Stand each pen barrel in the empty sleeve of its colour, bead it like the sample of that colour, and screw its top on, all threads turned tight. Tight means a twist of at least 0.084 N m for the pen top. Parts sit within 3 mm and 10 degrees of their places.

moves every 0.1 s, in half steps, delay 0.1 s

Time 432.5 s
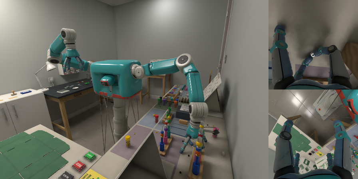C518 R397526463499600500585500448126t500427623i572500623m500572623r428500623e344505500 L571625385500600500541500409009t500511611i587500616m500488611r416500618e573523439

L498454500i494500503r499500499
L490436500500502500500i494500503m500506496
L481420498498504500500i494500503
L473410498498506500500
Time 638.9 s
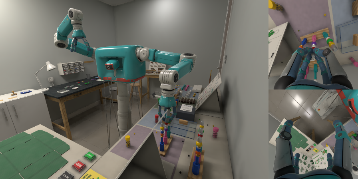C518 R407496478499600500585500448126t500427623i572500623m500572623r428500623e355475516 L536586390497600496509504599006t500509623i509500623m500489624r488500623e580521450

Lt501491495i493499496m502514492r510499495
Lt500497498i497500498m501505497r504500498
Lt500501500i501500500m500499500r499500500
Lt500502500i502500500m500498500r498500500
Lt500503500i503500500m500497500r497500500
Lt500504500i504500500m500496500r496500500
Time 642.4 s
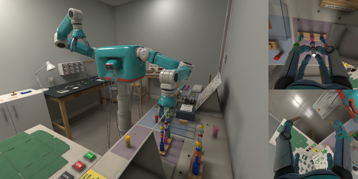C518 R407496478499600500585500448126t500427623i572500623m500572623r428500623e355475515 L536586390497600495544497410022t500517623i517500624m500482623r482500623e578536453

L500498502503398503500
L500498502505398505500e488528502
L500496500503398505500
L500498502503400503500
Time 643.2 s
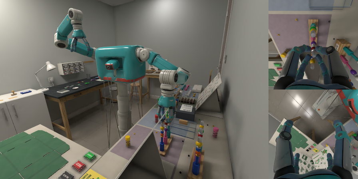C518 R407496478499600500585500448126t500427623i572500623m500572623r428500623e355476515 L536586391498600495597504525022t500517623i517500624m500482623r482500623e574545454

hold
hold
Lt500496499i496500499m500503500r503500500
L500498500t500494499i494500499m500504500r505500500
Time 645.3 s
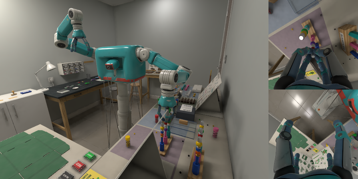C518 R407496478499600500585500448126t500427623i572500623m500572623r428500623e355475515 L536586391498600496596501471007t500509622i509500622m500488623r489500623e576541453

L500496502495600497500e508484498
L500496502497600497500
L500498500497600495500
L502496500495600495500i489500494
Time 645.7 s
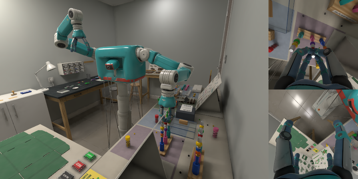C518 R407496478499600500585500448126t500427623i572500623m500572623r428500623e355476516 L536587391497600496549498413007t500509622i509500622m500488623r489500623e578536453

L500496502495600495500
L500498502497600495500
L500496502497600495500e502490498
L500496502497600497500
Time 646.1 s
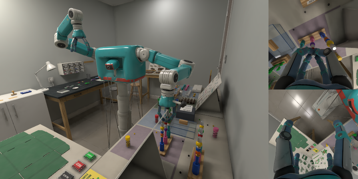C518 R407496478499600500585500448126t500427623i572500623m500572623r428500623e355475516 L536587390498600495475495403007t500509622i509500623m500488623r489500623e579531452

L502498502495600497500
L502498502495600495500
L500496502497600495500
L500496500497600495500
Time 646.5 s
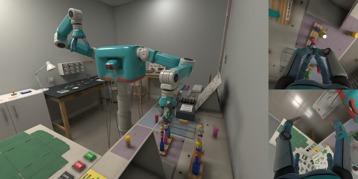C518 R407496478499600500585500448126t500427623i572500623m500572623r428500623e355475515 L536587391497600495415495448007t500509622i509500623m500488623r489500623e580528451

L502496500495600497500
L500496502495600497500e502494500
L500498502497600495500
L500498500497600495500
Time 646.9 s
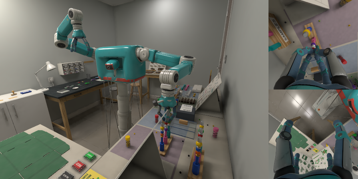C518 R407496478499600500585500448126t500427623i572500623m500572623r428500623e355476516 L536587391497600496402498521007t500509622i509500623m500488623r489500623e580526451

L502496500495600495500
L502496502495600497500
L502498502497600497500
L500496502497598495500
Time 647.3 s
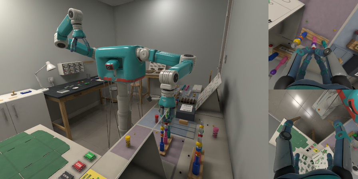C518 R407496478499600500585500448126t500427623i572500623m500572623r428500623e355476515 L536587391497600496445502583007t500509622i510500623m500488623r489500623e580523450

L500496502497582495500
L500498500497562497500
L500496500498536498500
L502496502500514500500
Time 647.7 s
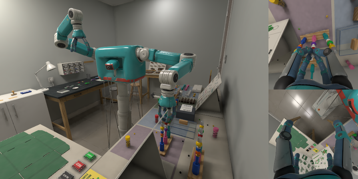C518 R407496478499600500585500448126t500427623i572500623m500572623r428500623e355476515 L536587390498600496503504600007t500509622i510500623m500488623r489500623e580521450

hold
hold
hold
Lt500496498i493500496m500507496r508500496
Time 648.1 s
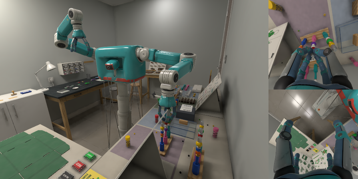C518 R407496478499600500585500448126t500427623i572500623m500572623r428500623e355476515 L536586391497600496510504599007t500509622i510500623m500488623r489500623e580521450

Lt500499500i499500500m500501500r501500500
Lt500501500i501500500m500499500r499500500
Lt500503500i502500500m500498500r497500500
Lt500504499i503500499m500497499r496500499
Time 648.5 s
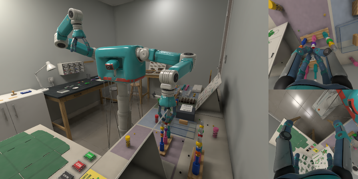C518 R407496478499600500585500448126t500427623i572500623m500572623r428500623e355476515 L536586390497600496509504599010t500510623i511500624m500487623r488500624e580521450

Lt500505500i506500500m500495500r495500500
Lt500504500i505500500m500497500
Lt500503500
L500498502500498500500t500502500
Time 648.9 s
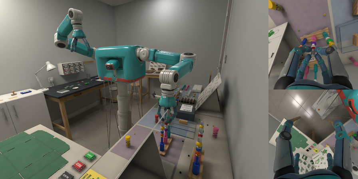C518 R407496478499600500585500448126t500427623i572500623m500572623r428500623e355476515 L536586390497600496510504599019t500515622i516500623m500483623r484500623e580521450

L500498502500494500500t500501501
L500498500500482502500t500501501e501510504
L500498500500462502500
L500496502503438503500
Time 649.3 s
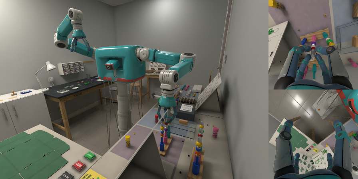C518 R407496478499600500585500448126t500427623i572500623m500572623r428500623e355475515 L536586390497600496503504600021t500517623i517500623m500483623r483500623e580522450

L500496502503416503500
L500498502503404505500
L500498500503398505500
L500498500503398505500e498516502
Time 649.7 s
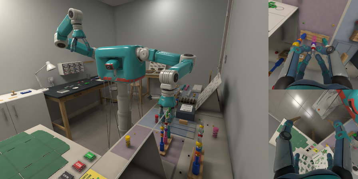C518 R407496478499600500585500448126t500427623i572500623m500572623r428500623e355475515 L536586391498600496454503589021t500517623i517500623m500483623r483500623e580523450

L500496502503398505500
L501498504505396505500
L500498502503396505500
L500496500503398503500
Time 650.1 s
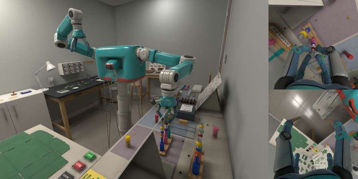C518 R407496478499600500585500448126t500427623i572500623m500572623r428500623e355475516 L536586391497600496402498521021t500517623i517500623m500483623r483500623e580525451

L502496500503398505500e497520503
L500498500503396505500
L500500502505398505500
L500496502503398505500
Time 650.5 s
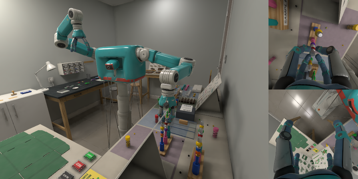C518 R407496478499600500585500448126t500427623i572500623m500572623r428500623e355475516 L536586390497600495416495446021t500517623i517500623m500483623r483500623e580529451

L500498502503398505500
L500498502505396505500
L502496502505396503500e495522503
L500498502503398503500
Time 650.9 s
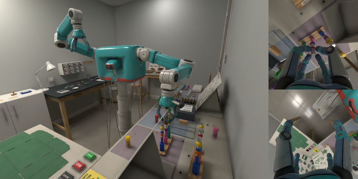C518 R407496478499600500585500448126t500427623i572500623m500572623r428500623e355475515 L536586391497600496479495402021t500517623i517500623m500483623r483500623e579531452

L500498502503398505500
L500498500503398505500
L502498500503398505500
L500498502505396505500e489528504
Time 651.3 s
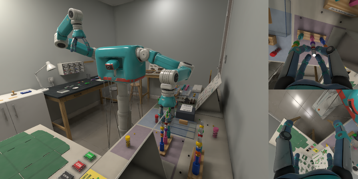C518 R407496478499600500585500448126t500427623i572500623m500572623r428500623e355476515 L536586390497600495555497416021t500517623i517500623m500483623r483500623e578536453

L500496502505396505500
L500498500503398505500
L500498502503398503500
L500498502505406503500
